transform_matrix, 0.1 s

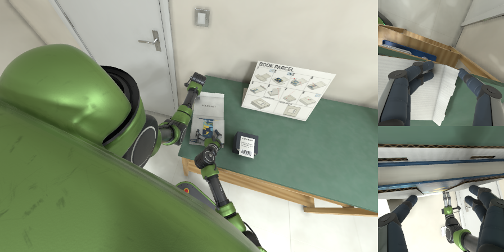R 446 211 47, 56 66 -50, -73 67 7, 97, tips 0 -56 145, 12 61 145, -12 55 147. L 649 455 22, 7 4 -100, 78 63 8, 45, tips 0 41 146, 12 -21 144, -12 -21 145. Base. Camera 80 43 809, 37 32 -87, 65 -76 0
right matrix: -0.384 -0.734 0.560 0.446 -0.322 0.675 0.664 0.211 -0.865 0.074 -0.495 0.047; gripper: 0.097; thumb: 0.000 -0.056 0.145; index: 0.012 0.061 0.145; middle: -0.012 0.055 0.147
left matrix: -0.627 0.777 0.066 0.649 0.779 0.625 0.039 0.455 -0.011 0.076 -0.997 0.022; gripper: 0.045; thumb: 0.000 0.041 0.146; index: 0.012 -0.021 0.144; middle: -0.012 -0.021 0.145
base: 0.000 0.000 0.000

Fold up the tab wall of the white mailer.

right matrix: -0.420 -0.728 0.542 0.448 -0.328 0.679 0.657 0.208 -0.846 0.098 -0.524 0.026; gripper: 0.093; thumb: 0.000 -0.055 0.146; index: 0.012 0.055 0.147
left matrix: -0.626 0.777 0.059 0.647 0.779 0.626 0.035 0.452 -0.009 0.068 -0.998 0.017; thumb: 0.000 0.034 0.146; index: 0.012 -0.030 0.146; middle: -0.012 -0.028 0.147
